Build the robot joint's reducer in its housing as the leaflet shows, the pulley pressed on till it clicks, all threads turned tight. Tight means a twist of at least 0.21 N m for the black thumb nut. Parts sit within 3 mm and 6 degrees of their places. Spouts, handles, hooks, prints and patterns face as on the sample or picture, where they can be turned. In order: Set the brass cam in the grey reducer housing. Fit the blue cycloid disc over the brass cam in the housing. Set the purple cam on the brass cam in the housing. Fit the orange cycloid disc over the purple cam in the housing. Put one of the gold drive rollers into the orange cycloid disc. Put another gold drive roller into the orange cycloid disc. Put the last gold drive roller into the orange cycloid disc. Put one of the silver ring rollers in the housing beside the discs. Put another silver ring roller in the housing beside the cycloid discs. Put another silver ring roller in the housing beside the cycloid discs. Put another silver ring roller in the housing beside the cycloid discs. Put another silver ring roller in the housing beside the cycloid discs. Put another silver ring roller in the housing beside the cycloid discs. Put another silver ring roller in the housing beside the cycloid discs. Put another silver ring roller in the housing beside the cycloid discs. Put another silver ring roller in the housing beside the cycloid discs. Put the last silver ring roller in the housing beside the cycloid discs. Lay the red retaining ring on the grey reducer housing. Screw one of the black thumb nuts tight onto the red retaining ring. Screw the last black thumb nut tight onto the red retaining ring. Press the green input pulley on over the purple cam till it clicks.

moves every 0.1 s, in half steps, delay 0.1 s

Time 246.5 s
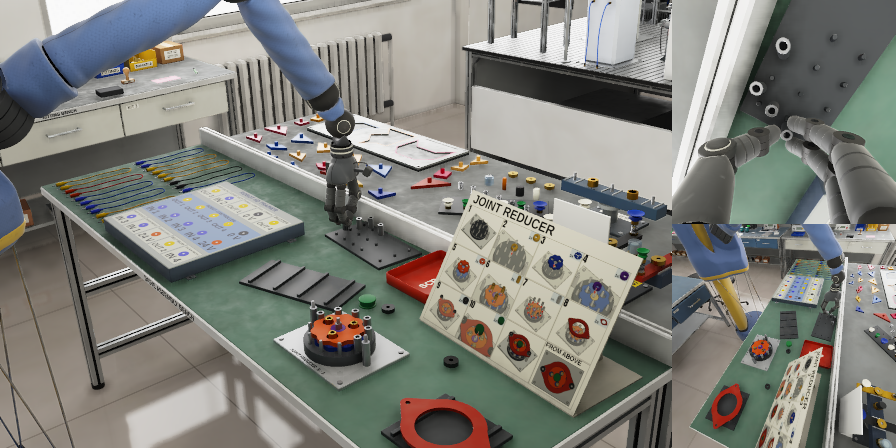C524 R494716736500600500447500415006t500485676i515513678m485513678e441547676

Rt500501499i500497499m500498499
hold
Rt500502500
Rm500499500
Ri500499500
hold
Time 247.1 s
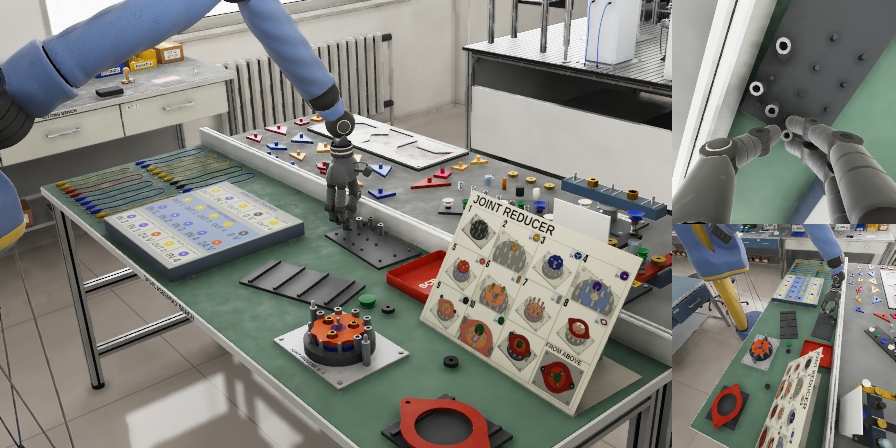C524 R494716736500600500447500415004t500485676i515512678m485513678e441547676

Ri500498500m500498500
R497486499
R497474499t500502499
R497456497m500497499
R496438495500496500500
R495422485500492500500i500498499
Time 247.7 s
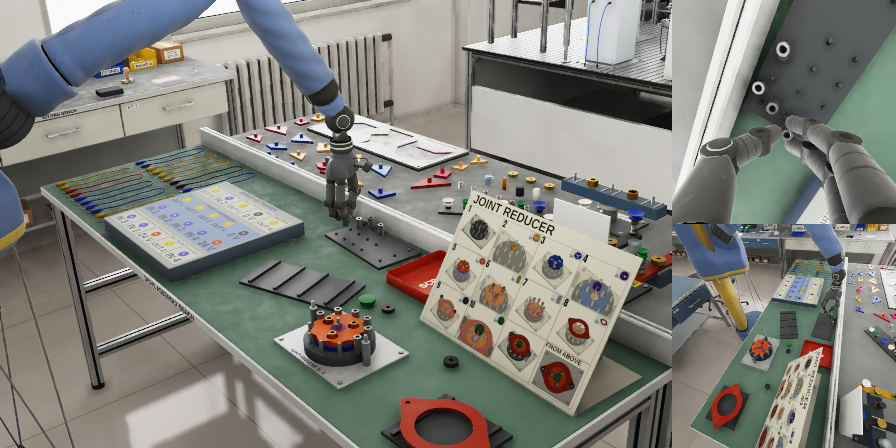C524 R494710735500600500447500415004t500486676i515511678m485512678e439541673

R493418468500488500500
R489436439498486501500e482454464
R487460416498486501500e488462457
R485480402498486501500
R483492398498486501500
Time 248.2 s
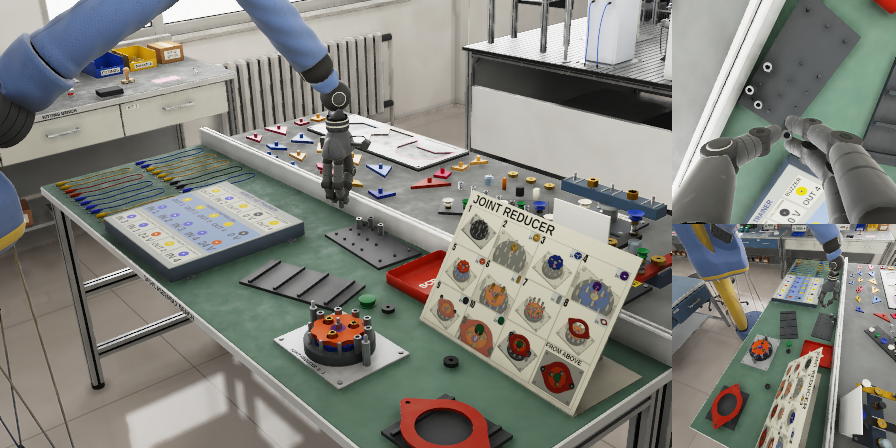C524 R491694721500600500458500409003t500485676i515511678m485512678e434526660

R482496394498486501500
R482496394498486501500
R483496396498486501500
R483496396497486499500e492486462
R482496394497486499500e490484467
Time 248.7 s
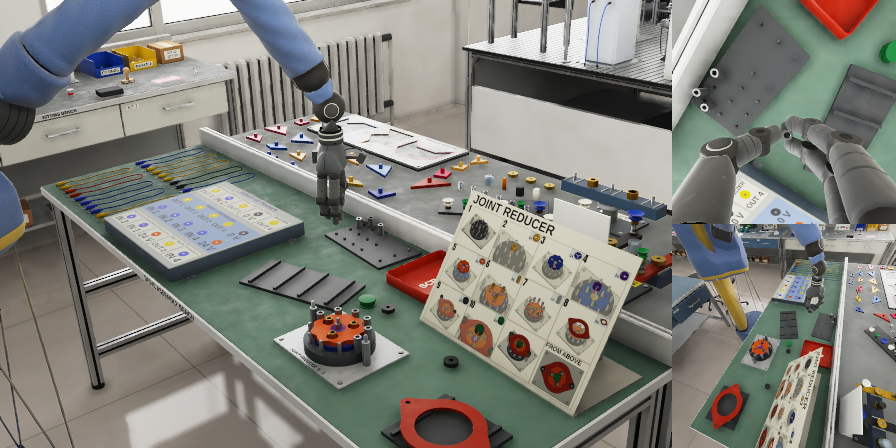C524 R487694692500600500471500404003t500485676i515511678m485512678e431519643

R482496394498486501500e491486465
R483496396498486501500
R482496394498484501500
R483496396498486501500
R482496394498486501500
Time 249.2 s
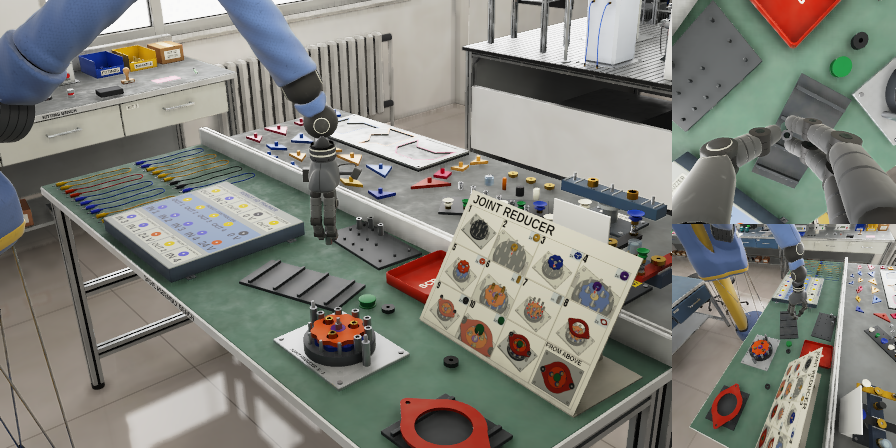C524 R483694663500600499484499401003t500485676i515511678m485512678e426513632

R483496396497486499500e493494479
R482496394497486499500e493494484
R483496396498486501500
R482496394498486501500
R484498394497486499500
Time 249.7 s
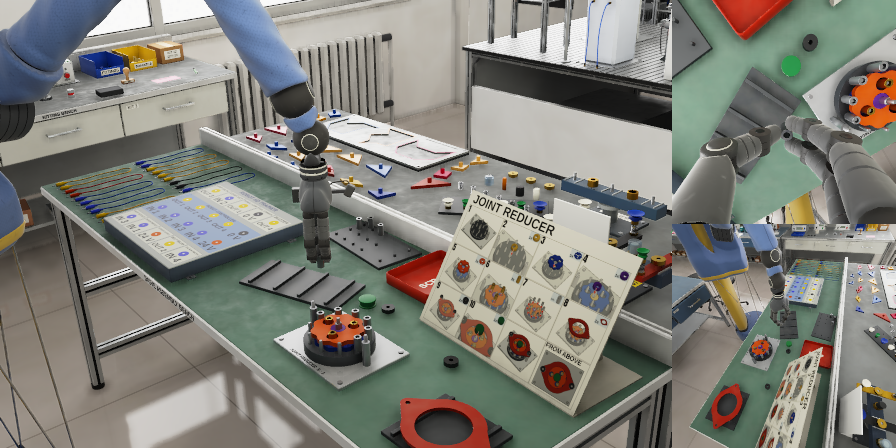C524 R478694635500600498498498400003t500485676i515511678m485512678e422509624

R482498394497486499500
R481498397498486501500
R482500401498486501500e507512482
R485514412498488501500e517522484
R488526429497492499500e525534482
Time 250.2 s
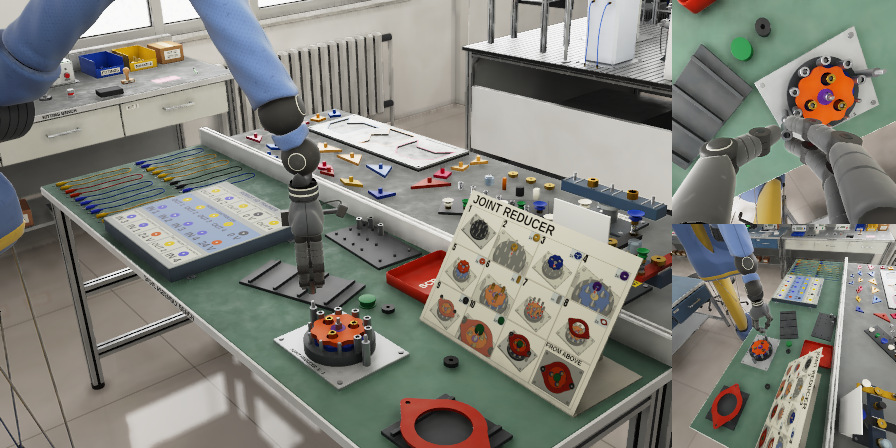C524 R474695607500600497511497401003t500485676i515511678m485512678e421509618

R492534458497496499500
R494534481
R496520495
R497504499500500500500
hold
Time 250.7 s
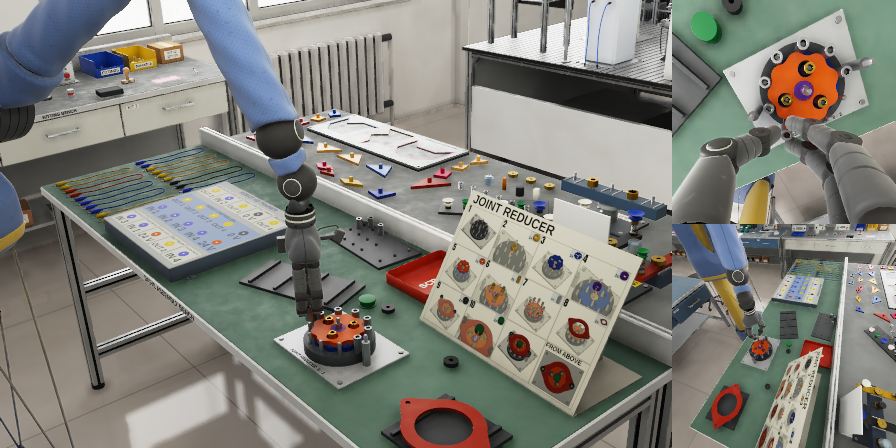C524 R473703599500600496514496401003t500485676i515511678m485512678e425514616

hold
hold
hold
hold
R501500497502500505500
R503502497503500512500
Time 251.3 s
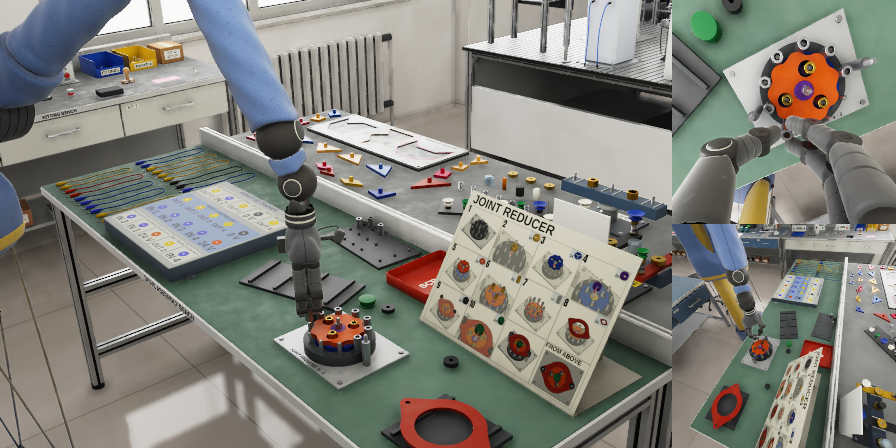C524 R473703600500600497514497401003t500485676i515511678m485512678e425514616

R503506497
R499508498
R496506500
R495502498
R497502497
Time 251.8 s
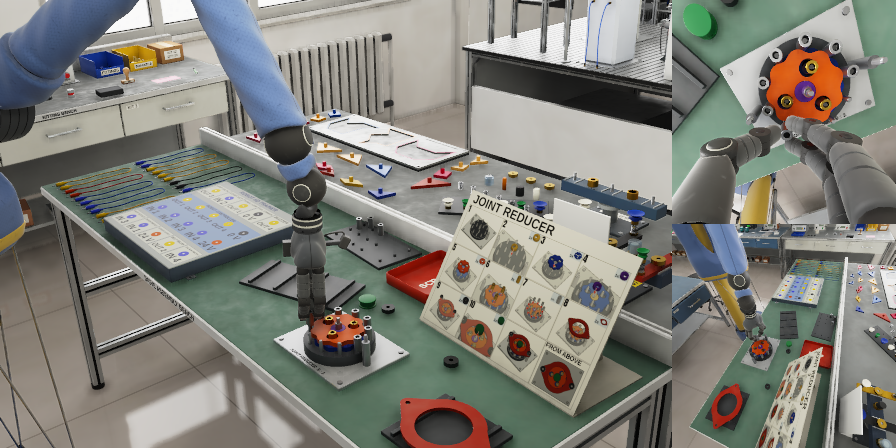C524 R474705599495600498514499401003t500485676i515511678m485512678e428517615

R497504499
R500508500
R499508498
R499508498
R497506499
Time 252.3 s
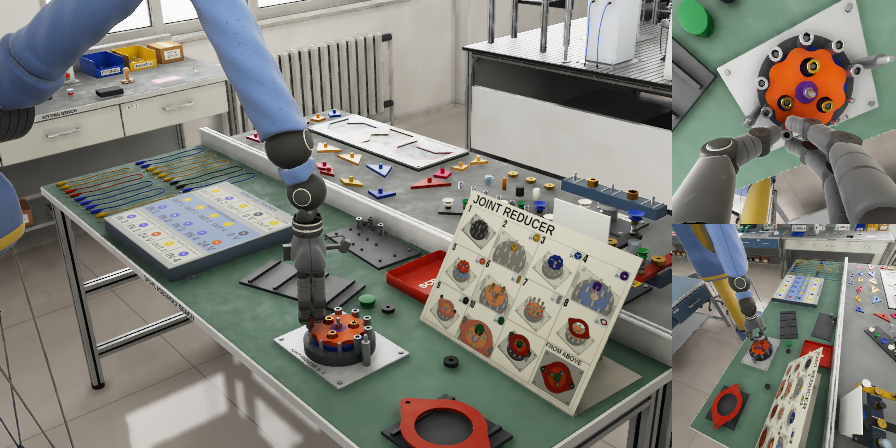C524 R474708599495600498514499401003t500485676i515511678m485512678e429520614

R497502499
Rt500503499i500499500
hold
hold
Rt500501500i500499500m500499500
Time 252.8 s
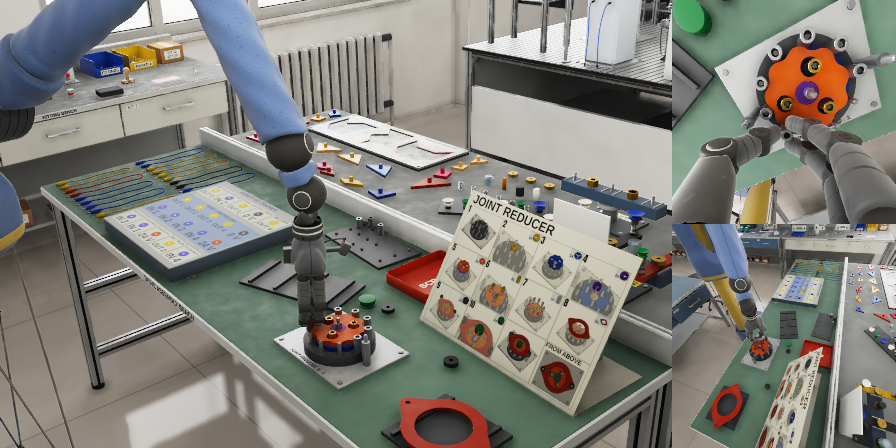C524 R474709599495600498514499401003t500486676i515511678m485512678e430520614

Rt500499500i500500499m500499500
Rt500498500i500502500m500502500
Rt500497500i500503500m500503500
Rt500496500i500505500m500505500
hold
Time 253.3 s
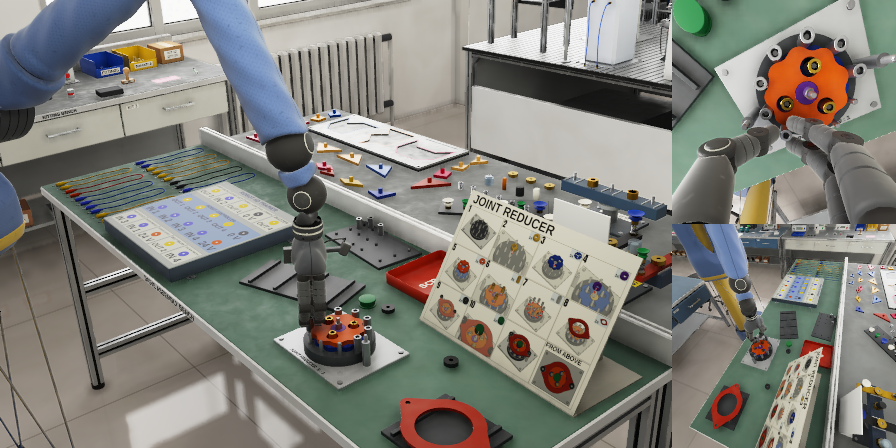C524 R474709599495600498514499401010t500482676i515514678m485515678e430520614

R497496499t500499500i500505500m500503500
Rm500502500
hold
Rt500499500m500501500
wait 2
R497476499
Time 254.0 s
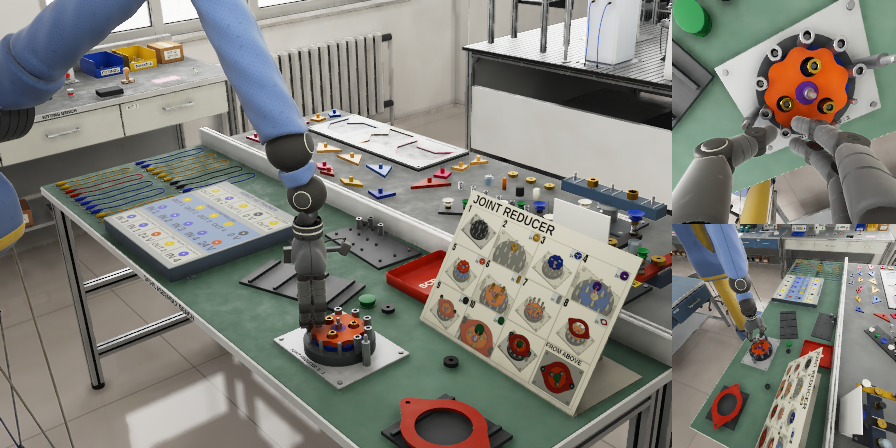C524 R474708599495600498514499401016t500480676i515518678m485518678e430520614

R498454501
R500442509502510499500
R504444520502520499500
R513456540500528500500
R519476557500534500500
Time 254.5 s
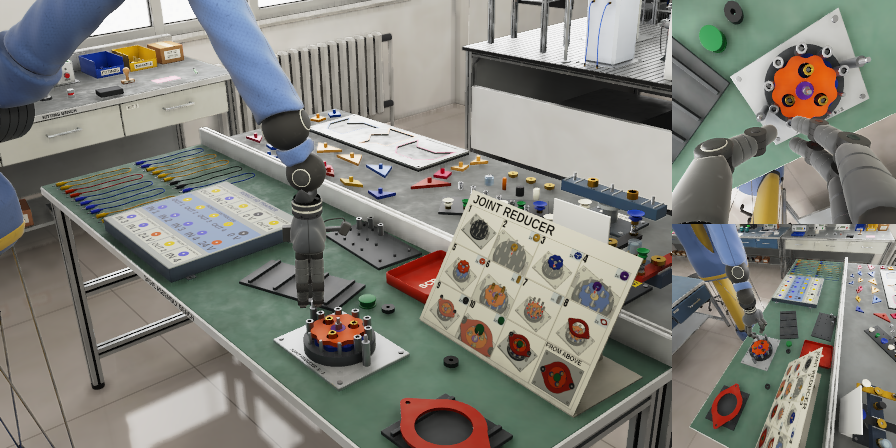C524 R475696604495600499501499400016t500480676i515518678m485518678e423511615

R522490565500538500500
R523496566502538499500
R521498567502538499500
R517496564501536497500
R518496566499538498500
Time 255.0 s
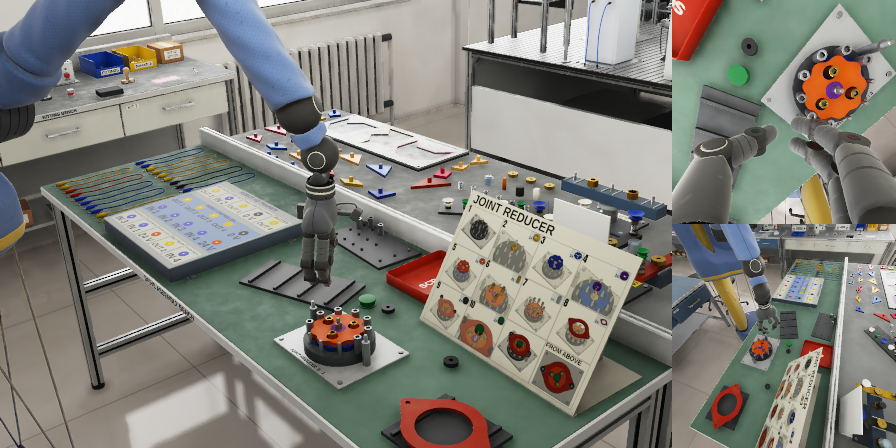C524 R481695621495600501469499405016t500480676i515518678m485518678e423512613

R520496565500538500500
R521498567502538499500e522526501
R520498565501536497500e521526504
R520496565499536498500
R520496565499536498500
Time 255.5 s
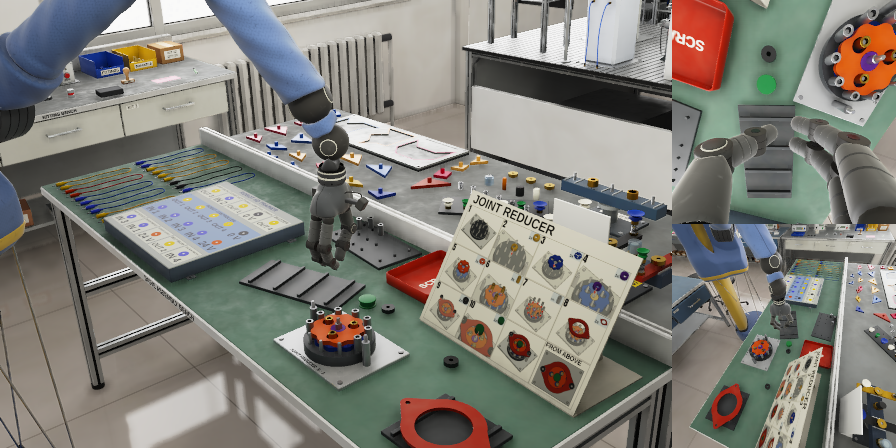C524 R488695641497600501435499424016t500480676i515518678m485518678e427517613

R518498566501536497500
R519498568502538499500
R520496565500538500500
R520496565499538498500
R521496567499536498500
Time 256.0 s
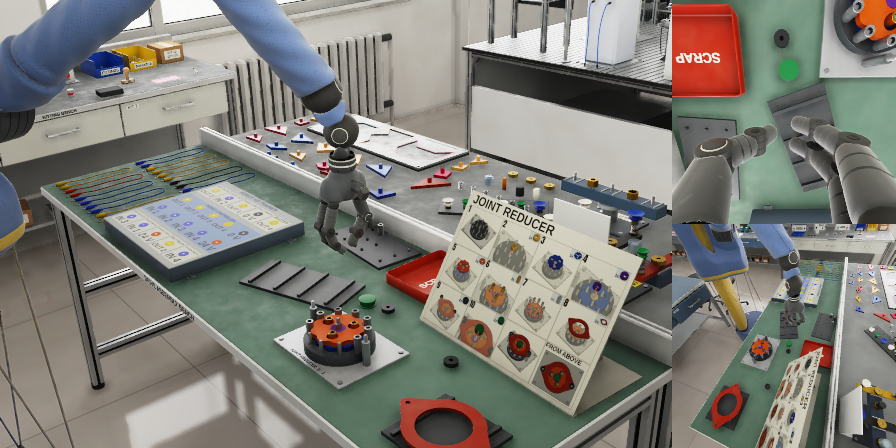C524 R495695660498600502412499452016t500480676i515518678m485518678e433524614

R517498564500536500500
R520496565501538497500e529540520
R520496565501536497500
R518496566499536498500
R519498568500538500500
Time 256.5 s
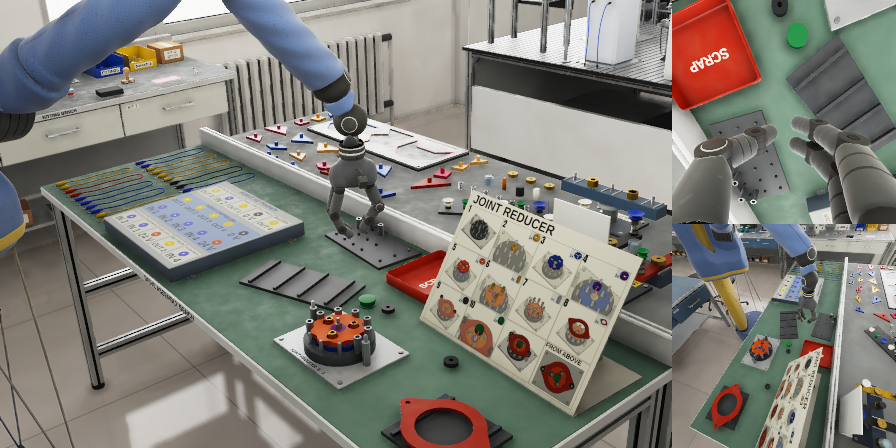C524 R501695678499600501401500485016t500480676i515518678m485518678e439533619

R521498567500538500500
R520496565499536498500
R518496566499536498500
R519496568499538498500e524540549
R520496565500538500500e522540549
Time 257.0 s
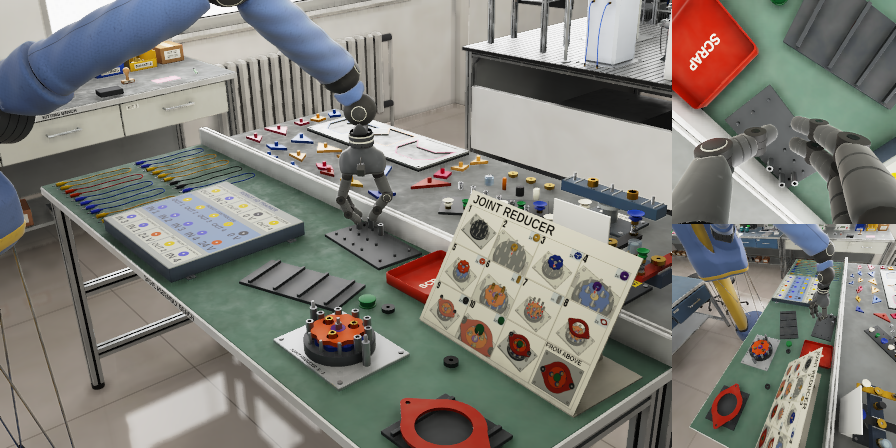C524 R507695697500600500402500521016t500480676i515518678m485518678e445542629

R520496565502536499500e519538548
R520498565502536499500
R518498566499538498500
R517504564499538498500
R517516563500534500500
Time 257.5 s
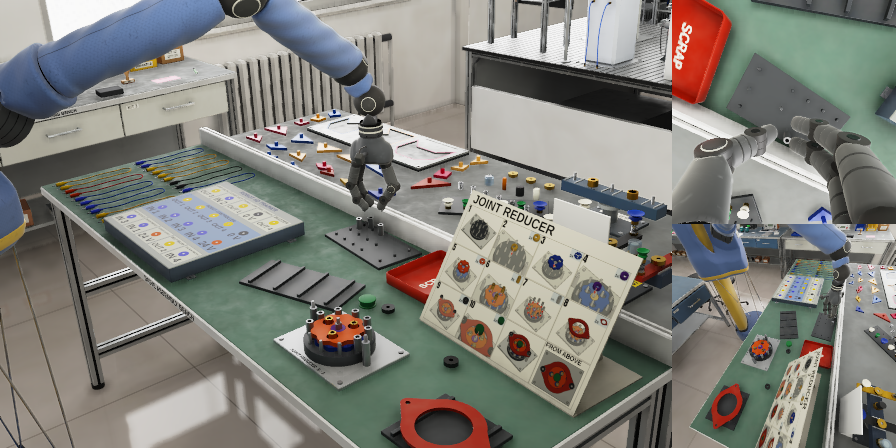C524 R513696715500600499416501554016t500480676i515518678m485518678e448550643

R515534550502522499500
R511548535502510499500
R504548518
R499538507
R497518499
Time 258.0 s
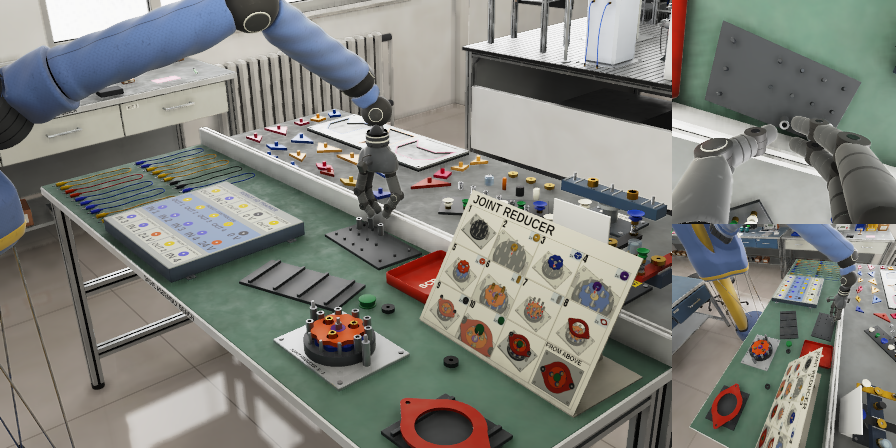C524 R516707724499600499422500563016t500480676i515518678m485518678e450558654

R497502497
hold
hold
hold
hold
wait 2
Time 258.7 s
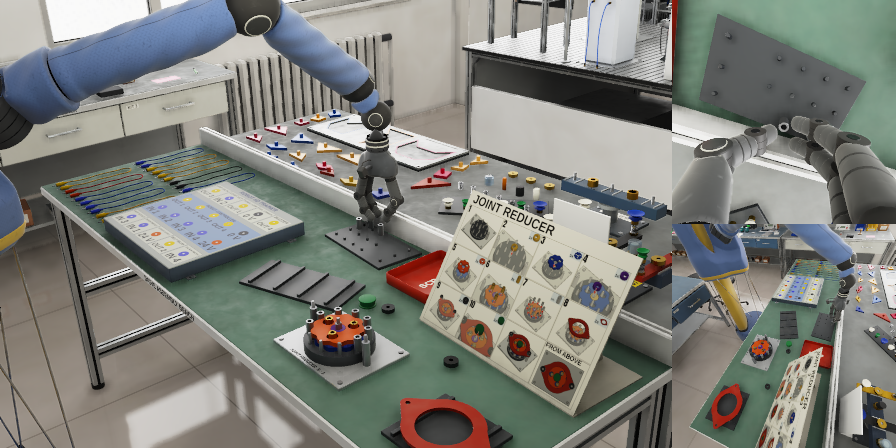C524 R516709724500600500422500563016t500480676i515518678m485518678e451560654

hold
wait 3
R500506496
R502518495
R502528495
R498528496t500504500i500496500m500496500
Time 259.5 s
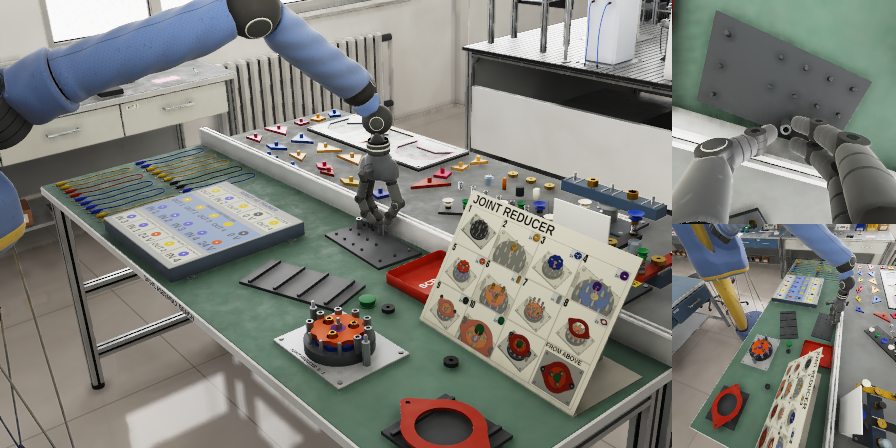C524 R517712723500600500422500563016t500480676i515518678m485518678e451561655

R497516497m500495500
R497504497t500504500i500495500m500495500
Rt500501500i500499500m500499500
Rt500503499i500498499m500498499
Rm500498499
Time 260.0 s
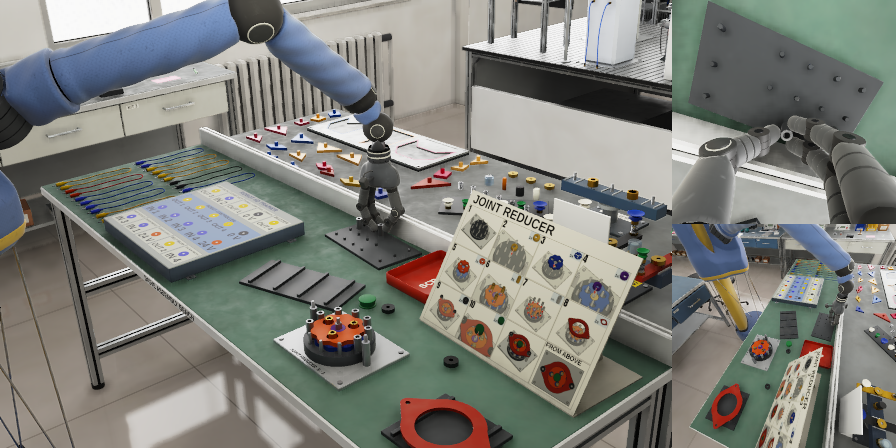C524 R517716723500600500422500563007t500484676i515514678m485514678e452564656

hold
hold
hold
hold
hold
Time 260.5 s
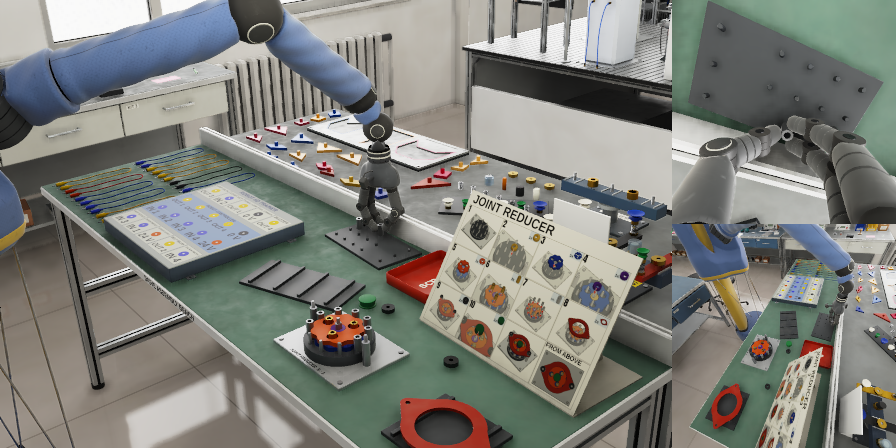C524 R517716723500600500422500563005t500485676i515513677m485513678e452564656

R497484499
R497472499
R497452499500504500500
R496436495500506500500
R492420482500512500500i500499500
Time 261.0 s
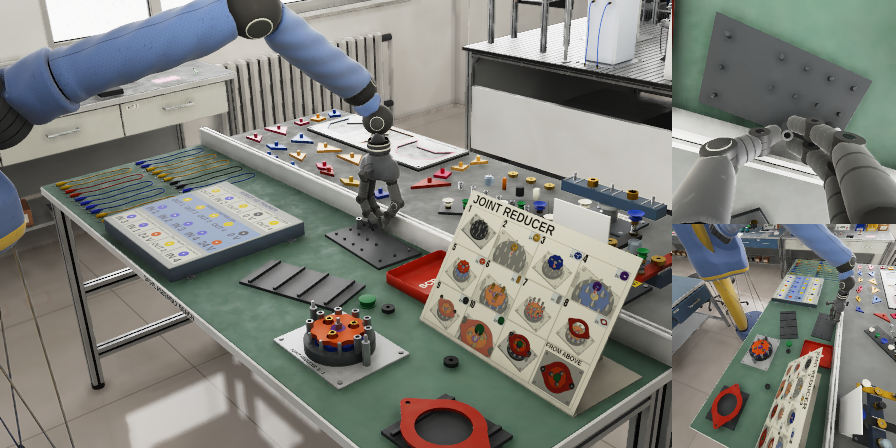C524 R517709723500600500423500564005t500485676i515513677m485513678e451561654

R487420466500518500500
R482440449500518500500e500490436
R478464435498516501500e503506429
R478482431498516501500e501506434
R476490430498516501500e494488448
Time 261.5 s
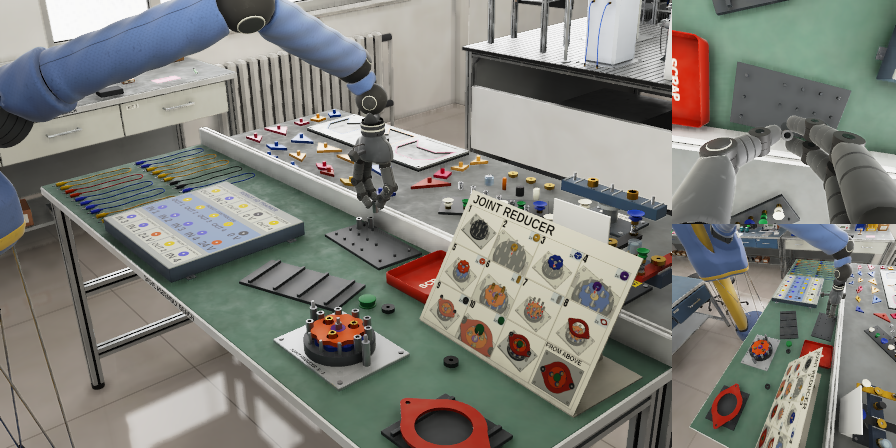C524 R513694709500600501435500576005t500485676i515513677m485513678e450555631

R472494427498514501500e488470462
R472494421500514500500e480456469
R470494413501518502500e473446475
R466496403501520502500e470440481
R466496397500520500500e470442481
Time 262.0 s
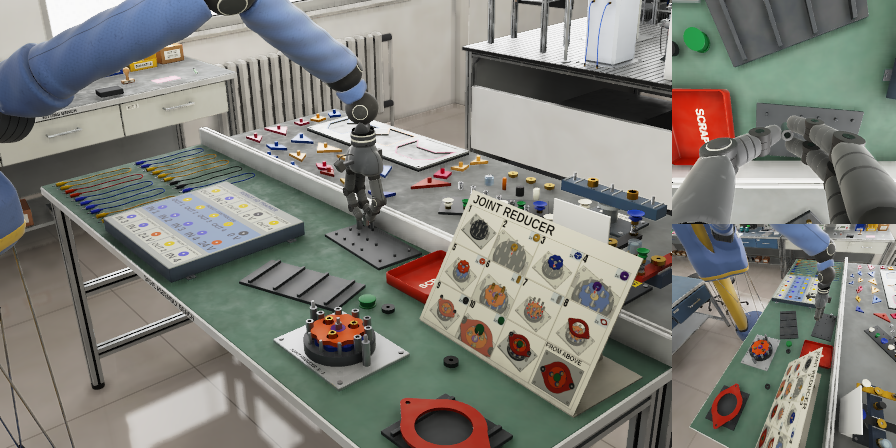C524 R505694687500600501448499585005t500485676i515513677m485513678e443540620

R466494397500520500500e474462461
R465494395501520502500e479480442
R464498393501522502500e479486437
R467496396500522500500
R466496399498520501500
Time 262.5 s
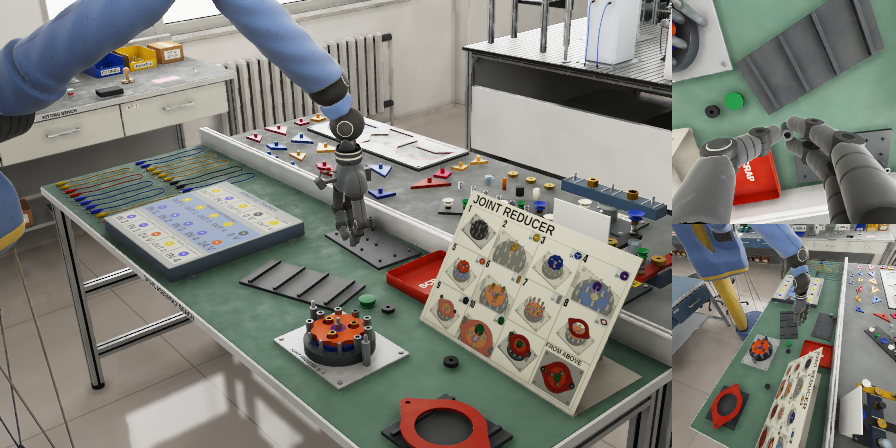C524 R496694658500600502466498594005t500485676i515513677m485513678e433529604

R464496398499520503500
R464496398500520500500e472484456
R466496397500520500500e471482458
R466496397498520501500e473486457
R466496397500520500500e473488457
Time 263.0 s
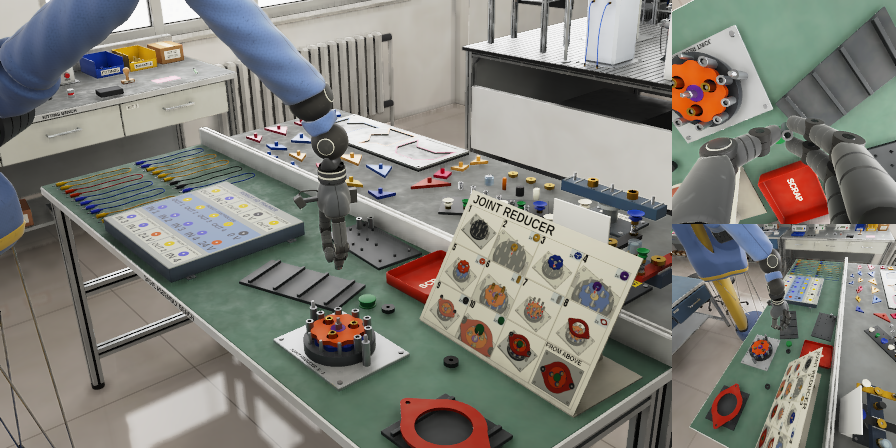C524 R487694631500600502484498599005t500485676i515513677m485513678e423522590

R465498395500522500500e471488458
R463496396501522502500e471490460
R464496398501520502500
R466498397500520500500
R467504401498520501500
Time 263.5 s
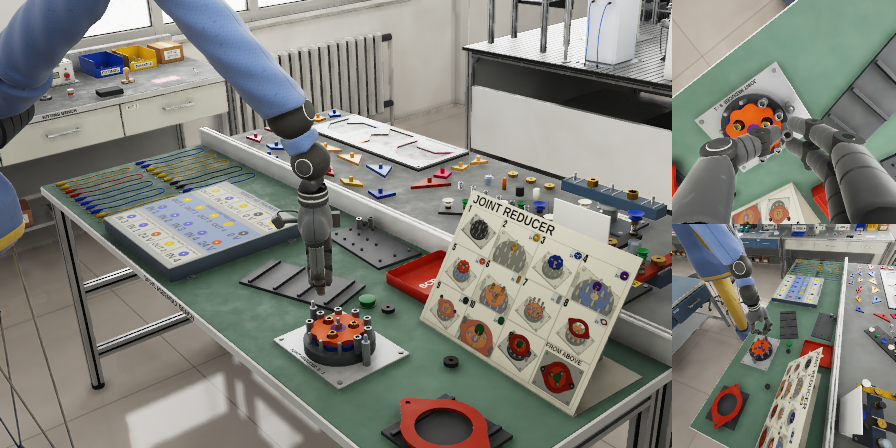C524 R478694602500600503505497600005t500485676i515513677m485513678e413517577

R472514416498516501500
R476526436500512500500
R487534464
R494532485
R497518499
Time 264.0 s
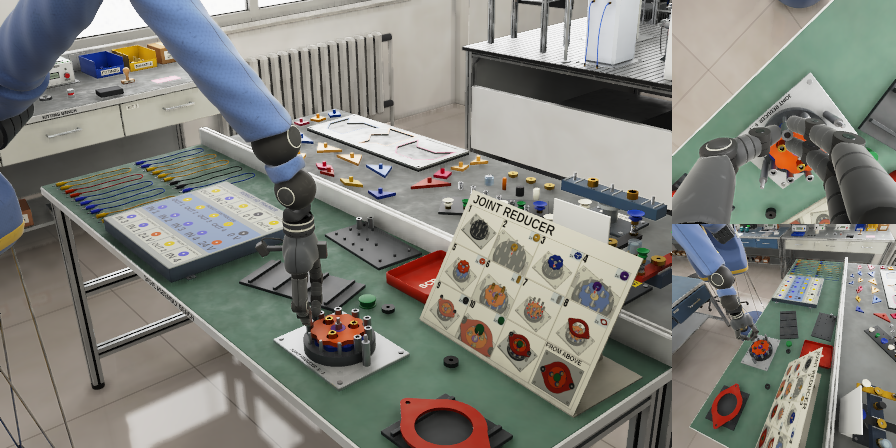C524 R473701588500600504514496599005t500485676i515513677m485513678e411520571

hold
hold
hold
hold
R500498500
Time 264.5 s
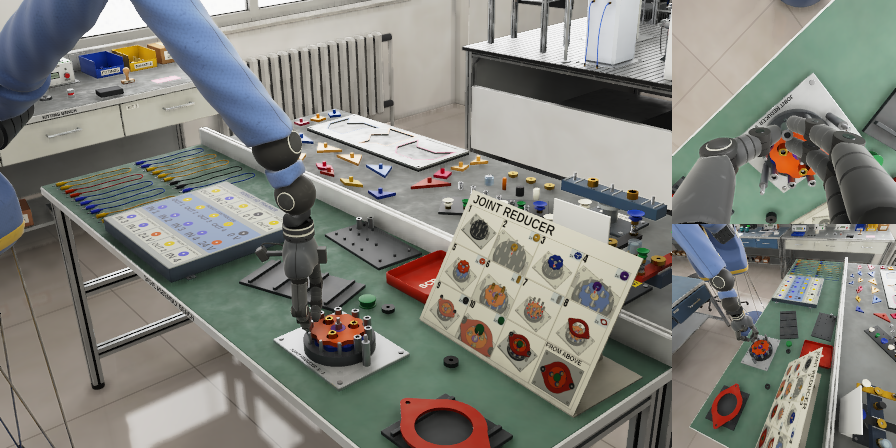C524 R473702588500600503514497599005t500485676i515513677m485513678e412521571

R501500502
hold
R499498503
hold
hold
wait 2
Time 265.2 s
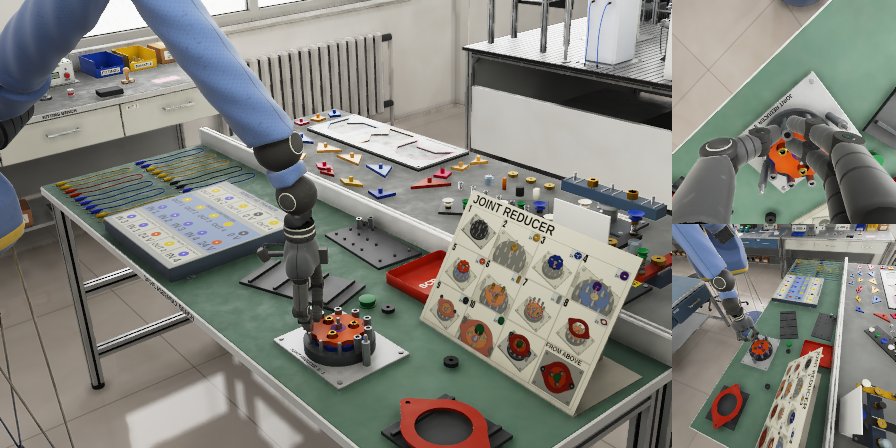C524 R474703588500600503514497599005t500485676i515513677m485513678e413522571

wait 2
R501500502498500505500
R501504502493500510500
R501508502494500507500
R501508502
R497504499
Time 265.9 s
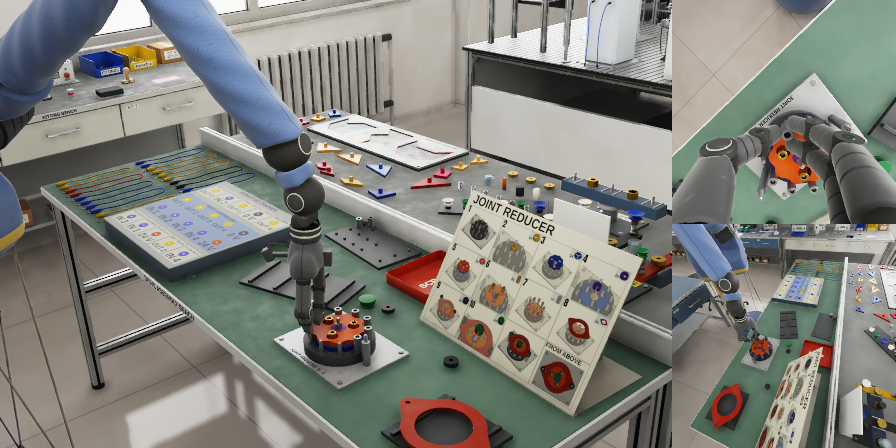C524 R474704588495600500514500599005t500485676i515513677m485513678e416523574

R495504498
R496504500
R498506501
R500510500
R499514503i500499500
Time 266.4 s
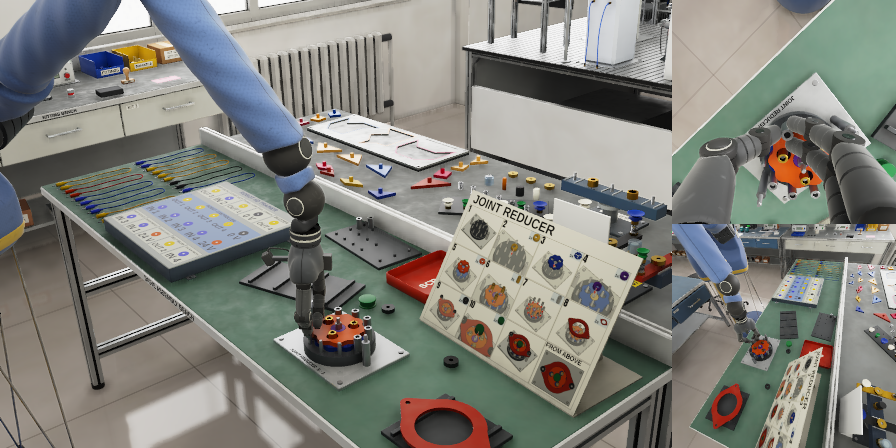C524 R474707588495600500514500599005t500485676i515513677m485513678e417525574

R499508503t500501500
R498500501
hold
hold
hold
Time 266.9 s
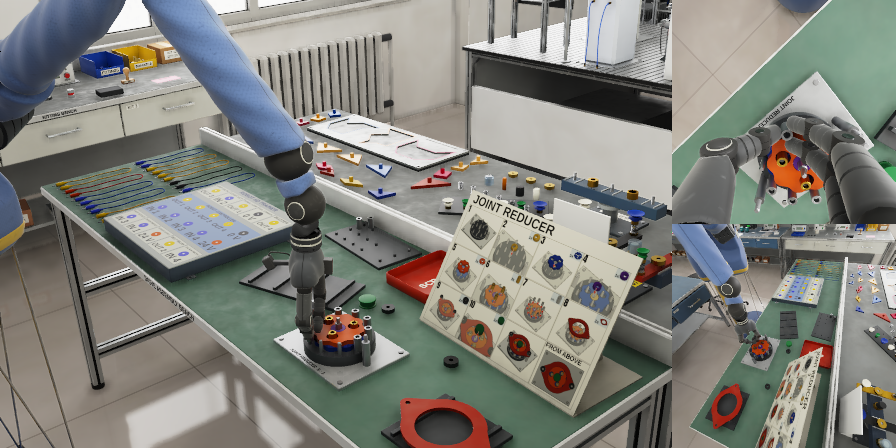C524 R474709588495600500514500599005t500485676i515512677m485512677e418526574

Rt500501500
R498496501t500499500i500501500m500501500
Rt500498500i500503500m500503500
Rt500496500i500504500m500504500
hold
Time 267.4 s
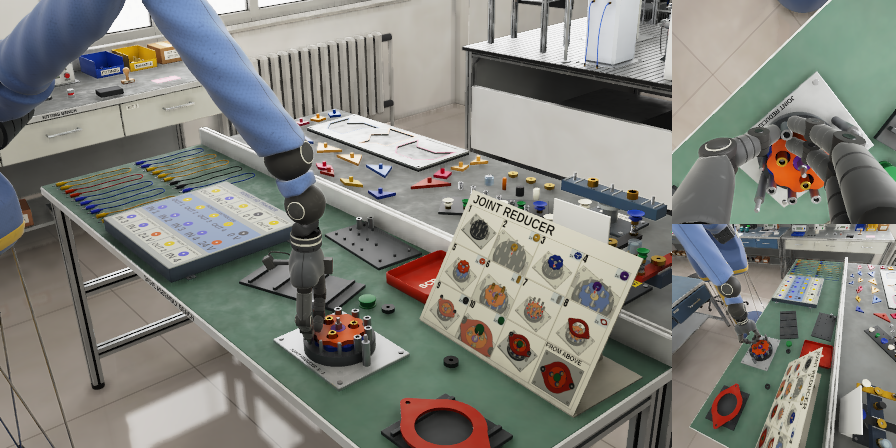C524 R474708588495600500514500599009t500483676i515515677m485515677e418526574

Ri500503500m500503500
Rt500499500
Rt500499500
hold
hold
Ri500501500m500501500
hold
R497496499
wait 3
R497478499
R497456503
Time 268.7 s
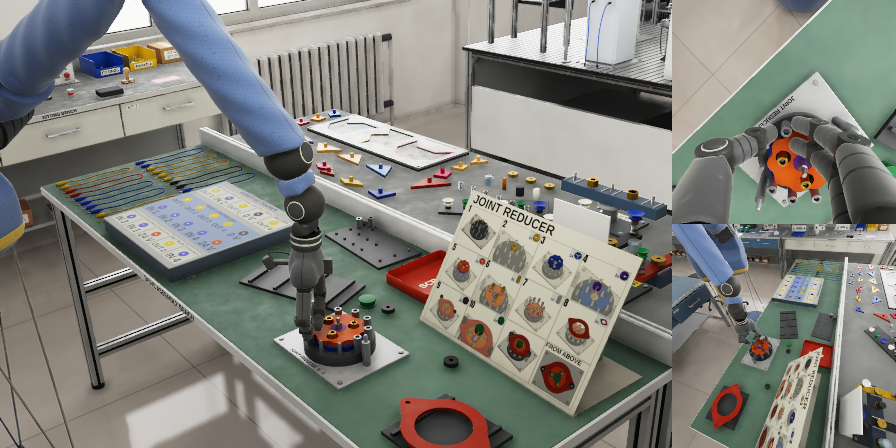C524 R474708588495600500514500599016t500480676i515518678m485518677e417525574

R500442515500498500500
R503440531500494500500
R510458563500492500500e506488528
R516478591500492500500e527506536
R520494605500490500500
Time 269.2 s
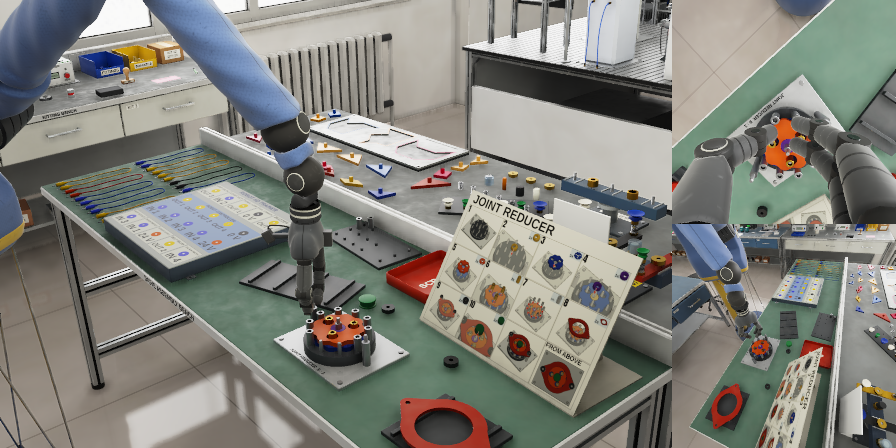C524 R475695598496600500509500600016t500480676i515518677m485518677e415518580

R521498607500490500500
R517498608500490500500
R517496608501490497500
R517496608501490497500
R517498608502490499500e543532542
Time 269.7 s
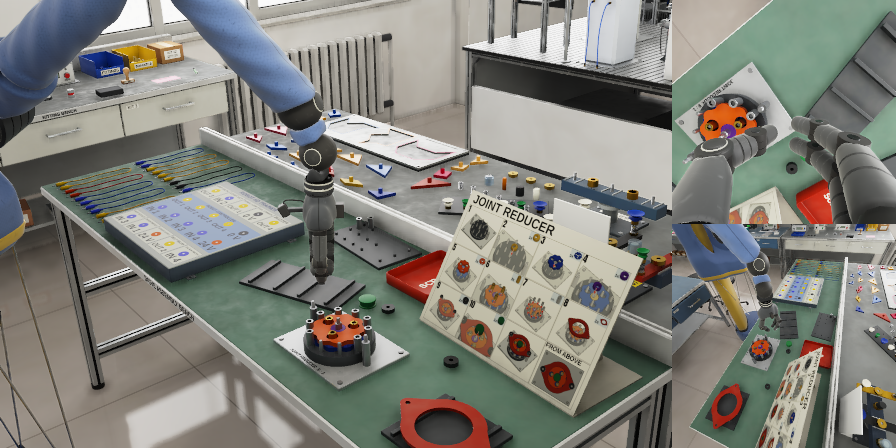C524 R481695628496600499500501600016t500480676i515518677m485518677e424523589

R518498606502490499500
R518498606501490497500
R518496606501490497500
R519496603502490499500
R518498606502490499500e540542552
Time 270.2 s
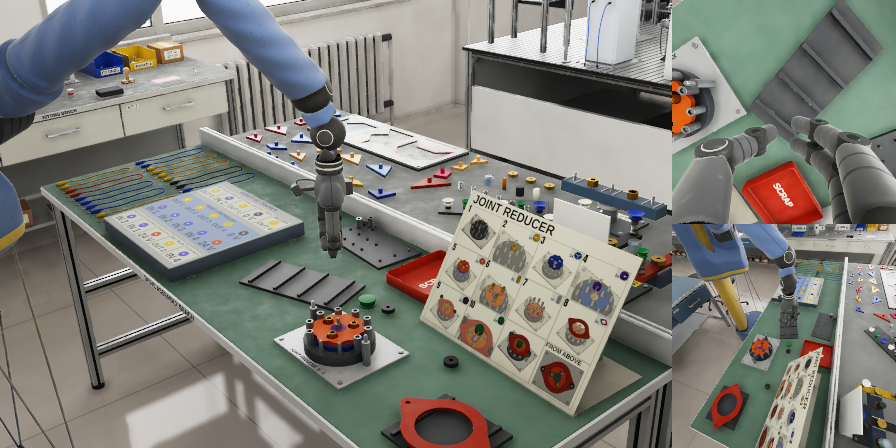C524 R487695657497600499490501599016t500480676i515518677m485518677e434532600

R517496608501490497500e540540561
R516496606501490497500e537542560
R517496604501490497500e537546558
R514498597502490499500e535554550
R514496592502490499500
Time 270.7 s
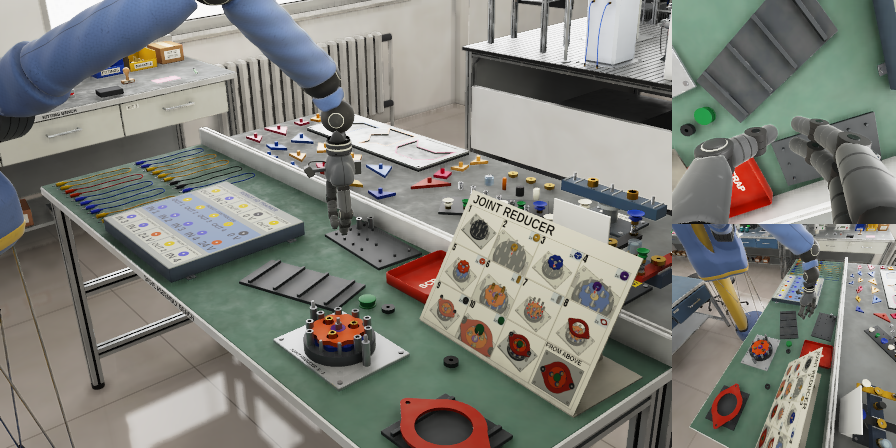C524 R493695686498600499481501598016t500480676i515518678m485518677e443541616

R515496588502492499500
R514496586501492497500
R514496586501492497500
R515496588502492499500e509514586
R515496589502490499500e504510592
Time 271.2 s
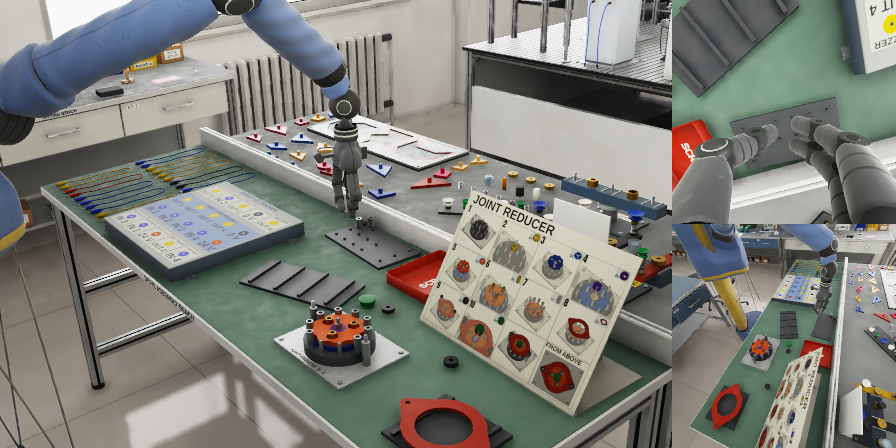C524 R498695711499600499473501596016t500480676i515518678m485518677e447546637

R514502590503490497500e503516595
R512512587503490497500e502522593
R509528570
R508544549502496499500
R504550524
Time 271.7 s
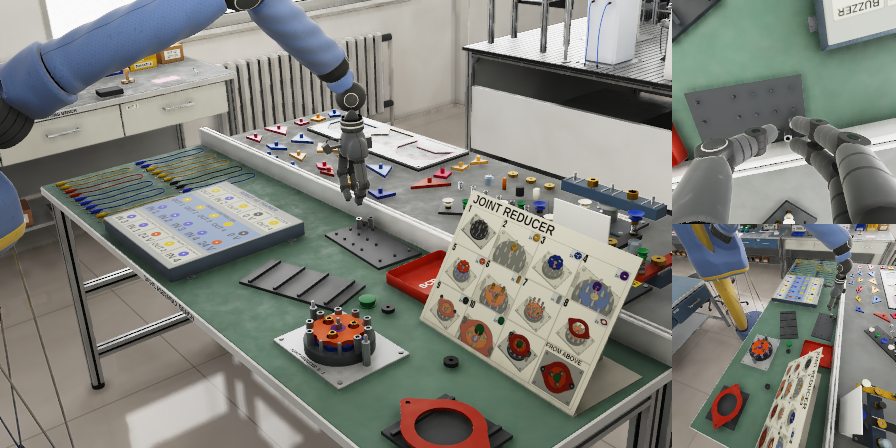C524 R502700733500600499466501594016t500480676i515518678m485518677e447551660

R500544509
R497526499
hold
hold
hold
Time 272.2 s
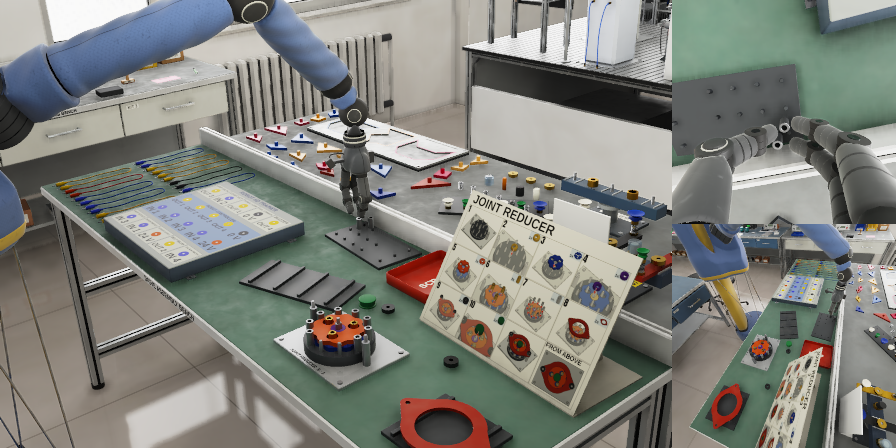C524 R502709735500600499465501594016t500480676i515518678m485518677e448555662

hold
hold
hold
R497496497
R496494495
hold
